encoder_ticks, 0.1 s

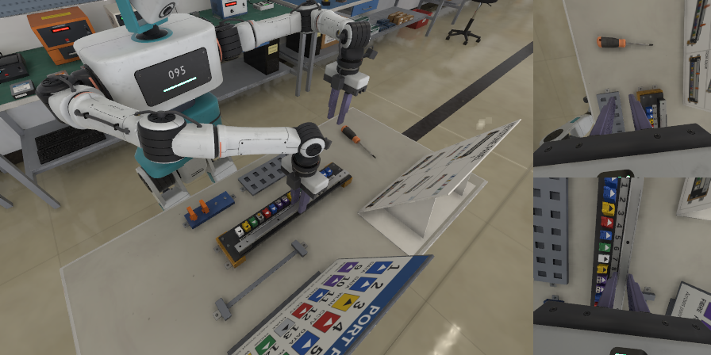R joints 92 -14 -105 45 -78 80 -26, 523 89 70, 0 0 -100, 99 -12 0, 22. L joints 106 73 -97 104 -83 97 -65, 420 392 182, 0 0 -100, 99 -12 0, 32. Torso joints 348. Base. Camera 750 -260 679, -47 45 -76, 70 71 -1
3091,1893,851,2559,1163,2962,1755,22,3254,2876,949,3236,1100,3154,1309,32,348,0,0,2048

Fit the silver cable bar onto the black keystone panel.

3088,1893,850,2558,1162,2961,1754,32,3254,2875,949,3235,1100,3155,1309,32,348,0,0,2048
